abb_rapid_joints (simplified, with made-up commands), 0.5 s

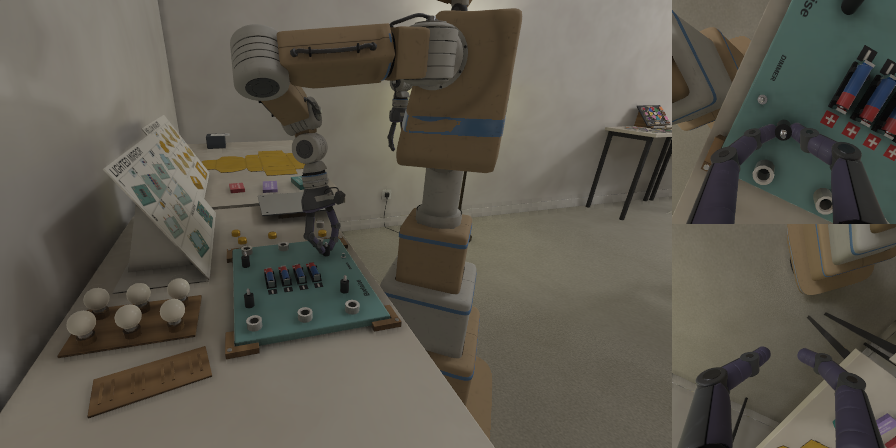R joints 131 71 -133 142 -77 3 84, 237 -386 171, 0 0 -100, 31 95 0, 29, tips 0 -23 146, 0 23 147. L joints 90 38 -123 124 -67 -8 62, 222 289 44, -20 7 -98, 35 94 0, 11, tips 0 14 145, 0 -14 146. Torso joints 547. Base. Camera -105 970 425, 37 -84 -39, -91 -41 1
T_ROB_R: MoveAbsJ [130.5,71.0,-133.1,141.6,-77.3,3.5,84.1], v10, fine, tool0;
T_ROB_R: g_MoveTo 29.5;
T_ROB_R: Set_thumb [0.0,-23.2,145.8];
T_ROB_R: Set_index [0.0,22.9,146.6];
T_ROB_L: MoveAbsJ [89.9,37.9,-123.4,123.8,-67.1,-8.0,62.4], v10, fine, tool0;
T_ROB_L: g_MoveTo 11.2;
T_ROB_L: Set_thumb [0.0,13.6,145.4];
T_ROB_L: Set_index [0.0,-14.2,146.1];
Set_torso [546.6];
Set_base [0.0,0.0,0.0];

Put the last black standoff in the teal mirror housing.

T_ROB_R: g_MoveTo 29.4;
T_ROB_R: Set_thumb [0.0,-23.6,145.6];
T_ROB_R: Set_index [0.0,23.1,146.2];
T_ROB_L: MoveAbsJ [89.1,37.7,-123.6,123.1,-66.7,-8.7,62.0], v10, fine, tool0;
T_ROB_L: g_MoveTo 0.0;
T_ROB_L: Set_thumb [0.0,1.8,140.2];
T_ROB_L: Set_index [0.0,3.8,138.7];
